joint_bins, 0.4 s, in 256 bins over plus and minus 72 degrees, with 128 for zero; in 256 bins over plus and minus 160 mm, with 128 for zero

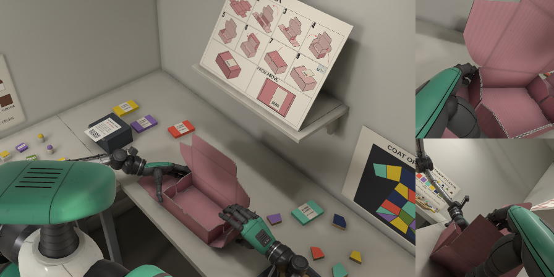R joints 26 44 -24 85 143 -68 -102, 490 -140 886, 19 83 -52, -1 53 85, 92, tips 15 -7 124, 21 100 126, 4 100 125, -13 101 122, -28 100 105. L joints 48 51 -57 86 127 -33 -4, 551 104 839, -19 -86 -47, -98 22 -1, 96, tips 15 25 116, 21 -122 114, 5 -120 117, -12 -118 115, -28 -111 97. Torso joints 222. Base. Camera -201 -534 1972, 60 42 -68, 57 -82 0

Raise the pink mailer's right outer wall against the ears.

132 123 126 122 127 125 127 242 128 128 128 128 128 128 128 128 128 128 128 128 128 128 128 128 128 128 128 128 128 128 255 129 130 127 129 127 128 128 127 128 128 127 128 128 128 128 128 128 128 128
